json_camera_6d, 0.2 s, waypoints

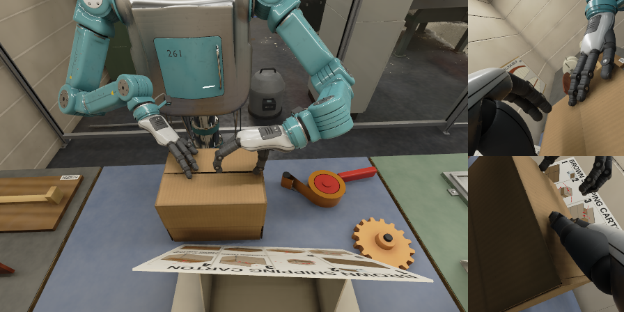R -167 24 633, 5 87 49, 66 34 -67, 31, tips 55 104 74, 28 147 92, 5 153 102. L 2 26 518, -45 68 57, 87 20 45, 82, tips 19 11 121, 21 -85 125, 4 -85 125. Base. Camera 616, -2 -70 -71
{"right": {"position": [-0.167, 0.024, 0.633], "rotation": [0.747, -0.357, 0.560, 0.662, 0.337, -0.669], "gripper": 0.031, "thumb": [0.055, 0.104, 0.074], "index": [0.028, 0.147, 0.092], "middle": [0.005, 0.153, 0.102]}, "left": {"position": [0.002, 0.026, 0.518], "rotation": [-0.192, -0.701, 0.687, 0.871, 0.201, 0.449], "gripper": 0.082, "thumb": [0.019, 0.011, 0.121], "index": [0.021, -0.085, 0.125], "middle": [0.004, -0.085, 0.125]}, "base": [0.000, 0.000, 0.000]}

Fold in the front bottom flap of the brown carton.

{"right": {"position": [-0.171, 0.029, 0.638], "rotation": [0.753, -0.352, 0.555, 0.657, 0.370, -0.657], "gripper": 0.016, "thumb": [0.056, 0.104, 0.073], "index": [0.026, 0.143, 0.097], "middle": [0.004, 0.148, 0.107]}, "left": {"position": [0.047, 0.018, 0.529], "rotation": [-0.353, -0.696, 0.626, 0.839, 0.060, 0.540], "gripper": 0.087, "thumb": [0.017, 0.015, 0.119], "index": [0.021, -0.086, 0.125], "middle": [0.004, -0.086, 0.125]}, "base": [0.000, 0.000, 0.000]}
